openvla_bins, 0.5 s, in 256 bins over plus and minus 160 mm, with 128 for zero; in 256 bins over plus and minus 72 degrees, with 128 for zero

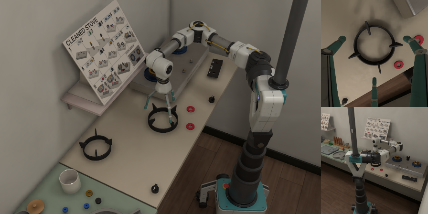R 14 12 1883, 0 71 71, 99 9 -9, 175, tips 0 -96 200, 84 48 199, -84 48 199. Base. Camera 1434, 0 -71 -70

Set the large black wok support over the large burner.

128 160 160 128 128 128 255 128 128 128 128 128 128 128 128 128 128 128 128
